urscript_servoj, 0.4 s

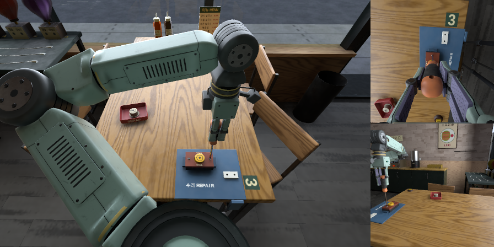R joints -53 103 67 131 65 98 6, 539 -88 202, 0 -1 -100, -100 -4 0, 30. Torso joints 601. Base. Head 0 50. Camera 233 0 597, 64 0 -77, 0 -100 0
servoj([-0.9320, 1.7921, 1.1717, 2.2901, 1.1362, 1.7063, 0.1011])
rq_move(190)
set_torso([0.601])
set_base([0.000, 0.000, 0.0000])
set_head([0.0005, 0.8719])

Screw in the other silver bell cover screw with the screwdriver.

servoj([-0.9192, 1.7809, 1.1723, 2.2923, 1.1494, 1.7150, 1.0485])
rq_move(209)
